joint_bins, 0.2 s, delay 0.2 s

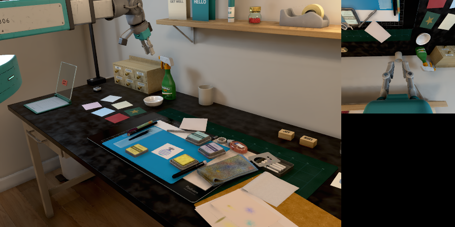R joints -51 63 63 -1 -67 3, 484 526 323, 25 29 -92, -74 67 1, 17. Torso joints 753. Camera 632 -720 570, -6 92 -38, 100 4 -5

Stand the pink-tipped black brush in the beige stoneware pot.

128 128 128 128 128 128 62 112
